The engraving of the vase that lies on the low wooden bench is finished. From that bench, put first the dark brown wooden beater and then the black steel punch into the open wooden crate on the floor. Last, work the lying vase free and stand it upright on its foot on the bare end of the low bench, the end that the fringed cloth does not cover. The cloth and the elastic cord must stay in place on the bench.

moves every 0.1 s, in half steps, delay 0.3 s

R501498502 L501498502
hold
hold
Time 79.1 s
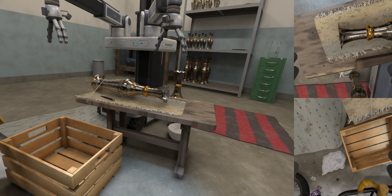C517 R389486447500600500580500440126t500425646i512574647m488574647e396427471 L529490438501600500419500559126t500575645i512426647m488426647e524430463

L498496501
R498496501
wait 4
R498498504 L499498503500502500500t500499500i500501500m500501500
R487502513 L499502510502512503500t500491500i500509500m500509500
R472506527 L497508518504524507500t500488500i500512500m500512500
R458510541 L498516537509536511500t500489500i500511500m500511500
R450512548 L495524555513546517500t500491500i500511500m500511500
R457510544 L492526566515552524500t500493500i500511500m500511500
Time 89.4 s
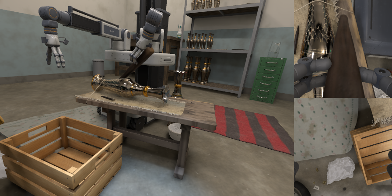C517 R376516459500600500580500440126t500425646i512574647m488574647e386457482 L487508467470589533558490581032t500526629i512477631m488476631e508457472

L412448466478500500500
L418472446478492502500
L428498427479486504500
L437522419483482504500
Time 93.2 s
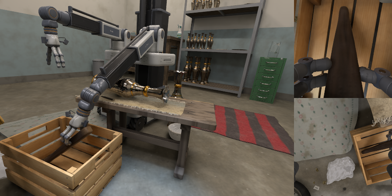C517 R376516459500600500580500440126t500425646i512574647m488574647e386457482 L417603406465591479526530592032t500526630i512478631m488476631e448535438

Lt500508503i500488504m500490504
hold
Li500492503
hold
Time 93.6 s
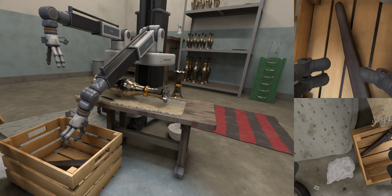C517 R376516459500600500580500440126t500425646i512574647m488574647e386457482 L417603406465592480526530592038t500529630i512475631m488474631e448535438

Lm500499500
hold
hold
hold
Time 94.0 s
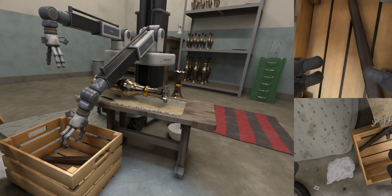C517 R376516459500600500580500440126t500425646i512574647m488574647e386457482 L417603406466592480526530592053t500536633i512466635m488466635e448535438

Lt500500501
hold
hold
hold
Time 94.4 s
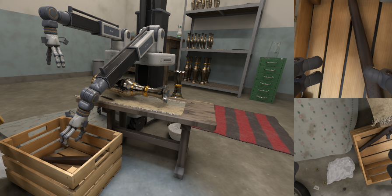C517 R376516459500600500580500440126t500425646i512574647m488574647e386457482 L417603406466592480526530592053t500536633i512465635m488465635e448535438

hold
hold
hold
hold
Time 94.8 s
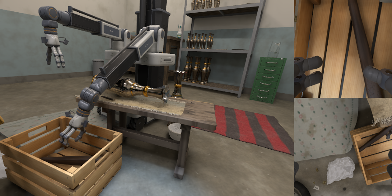C517 R376516459500600500580500440126t500425646i512574647m488574647e386457482 L417603406466592480526530592054t500536634i512465635m488465635e448535438

L504476502500498500500
L507454507503496501500t500497497i500504496m500504496
L513428513506496498500t500489496i500511496m500511496
L518410517510496496500t500496499i500503500m500503500
L523396521515494493500t500501499i500501499m500501499
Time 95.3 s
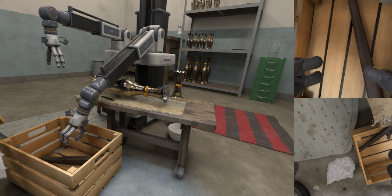C517 R376516459500600500580500440126t500425646i512574647m488574647e386457482 L418600406466592479525530592054t500536634i512465635m488465635e448534438

L526394522520494490500t500495498i500504499m500504499
L526392522526496481500t500499500i500507496m500507496
L525392524532496475500t500502500i500505499m500505499
L528396532527498476500t500499500i500501500m500501500
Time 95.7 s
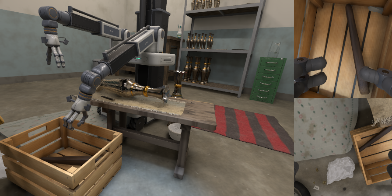C517 R376516459500600500580500440126t500425646i512574647m488574647e386457482 L422582410470594486522521595044t500531631i512471632m488471632e450517440

L531402542520498480500t500492496i500503499m500503499
L537406550515498486500t500495498i500501500m500501500
L537410555511498488500t500497498i500503499m500503499
L540414560511498488500t500496499i500505499m500505499
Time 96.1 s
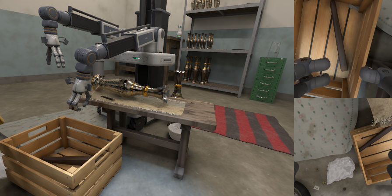C517 R376517459500600500580500440126t500425646i512574647m488574647e386457482 L428560417485599504521499598036t500530631i512476630m488476630e448496436

L542420563511496488500t500500501i500499501m500499501
L542436563511494488500
L540452560510492486500
L534476550510490486500
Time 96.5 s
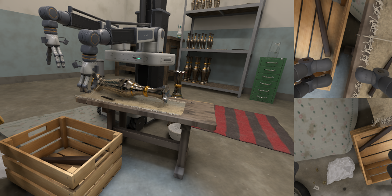C517 R376516459500600500580500440126t500425646i512574647m488574647e386457482 L436542429493599512518489598026t500523628i512480629m488480629e451480443

L525496539508488490500
L513502520506492494500
L504500507
hold
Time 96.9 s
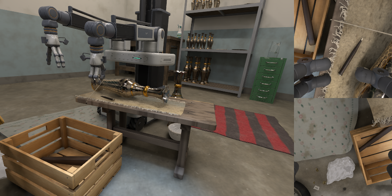C517 R376516459500600500580500440126t500425646i512574647m488574647e386457482 L444534441501598519510481598030t500524629i512477631m488477631e455472451

hold
L508512505
L515530509500502500500
L522550512
